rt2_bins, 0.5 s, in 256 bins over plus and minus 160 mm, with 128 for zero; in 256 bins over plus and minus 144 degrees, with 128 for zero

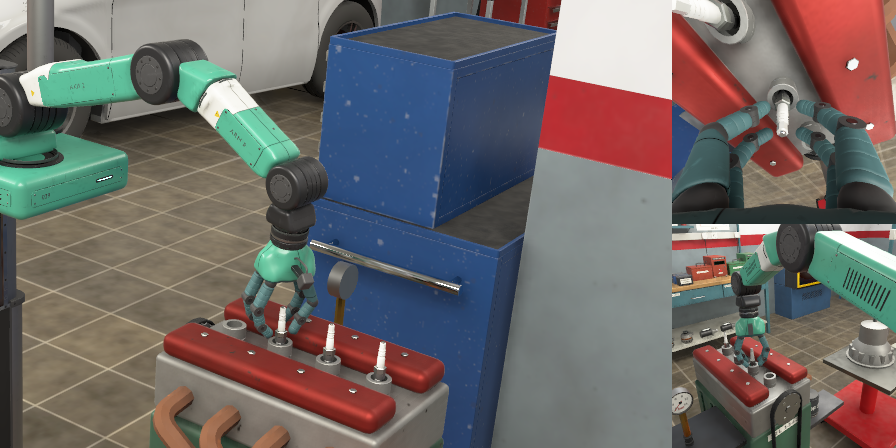R 677 -42 979, -11 6 -99, -51 -86 0, 28, tips 18 -22 146, 18 22 147, -18 22 147, -18 -22 147. Camera 1584 -1434 1754, -47 81 -34, 84 53 9

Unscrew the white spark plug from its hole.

0 129 128 125 128 128 128 216 128 132 127 128 124 128 128 124 128 128 132 128
